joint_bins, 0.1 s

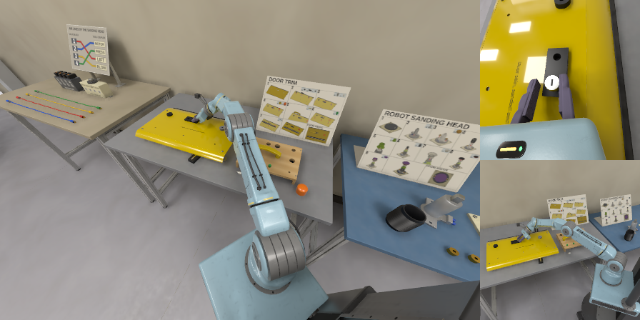R joints 15 67 3 41 41 67 70, 855 -46 79, 55 64 -53, 76 -65 0, 33. Torso joints 428. Head -30 47. Camera 9 145 595, 59 -34 -73, -50 -87 0

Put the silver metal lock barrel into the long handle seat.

128 129 127 125 127 129 129 115 128 128 128
